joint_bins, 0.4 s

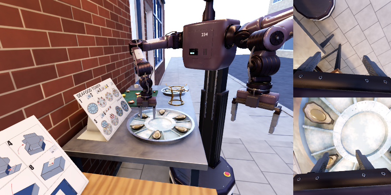R joints 84 28 -110 92 -68 -6 114, 466 -108 80, 0 0 -100, -65 76 0, 70. L joints -28 110 12 117 -66 8 126, 381 389 197, 0 0 -100, 0 100 0, 110. Torso joints 786. Base. Camera 973 535 482, -59 -74 -33, -77 63 -5

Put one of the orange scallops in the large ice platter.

135 200 114 174 138 116 93 162 128 128 128 128 128 128 128 255 128 128 128 128
